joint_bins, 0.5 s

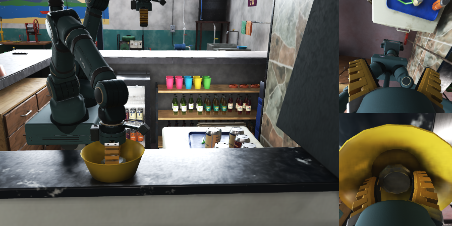R joints 60 24 0 83 -13 58 -57, 316 -682 1081, -2 2 -100, 5 -100 -2, 62. L joints -45 16 1 81 -14 97 46, 393 -22 1421, 0 0 -100, 0 -100 0, 87. Torso joints 189. Camera 418 -1458 1469, 6 95 -30, 100 -6 1

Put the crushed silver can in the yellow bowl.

128 130 128 129 128 125 128 224 128 128 128 128 128 128 128 254 128
